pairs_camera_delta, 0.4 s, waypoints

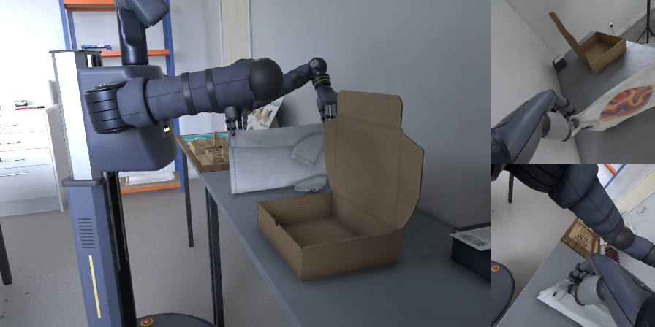R -42 -105 1260, 3 97 25, -27 -23 94, 0, tips 16 42 123, 21 56 125, 5 55 125, -12 50 122, -28 52 109. L 283 -139 1347, 3 97 25, -27 -23 93, 0, tips 16 -47 121, 21 -59 125, 4 -55 124, -12 -52 122, -28 -54 109. Base. Camera 433, -4 -97 -25

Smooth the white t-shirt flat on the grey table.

R: position x=-5 y=+11 z=+23 rotation rx=+0.1 ry=+0.0 rz=-0.1 thumb thumb_x=+5 thumb_y=+38 thumb_z=-24 index index_x=-2 index_y=-24 index_z=-12 middle middle_x=+0 middle_y=-13 middle_z=-6 ring ring_x=+0 ring_y=+0 ring_z=+0 little little_x=+0 little_y=+0 little_z=+0 | L: position x=-5 y=+11 z=+23 rotation rx=+0.0 ry=+0.0 rz=+0.1 thumb thumb_x=+5 thumb_y=-33 thumb_z=-22 index index_x=-1 index_y=+24 index_z=-11 middle middle_x=+0 middle_y=+9 middle_z=-5 ring ring_x=+0 ring_y=+0 ring_z=+0 little little_x=+0 little_y=+0 little_z=+0 | base forward=+0 left=+0 turn_left=+0.0
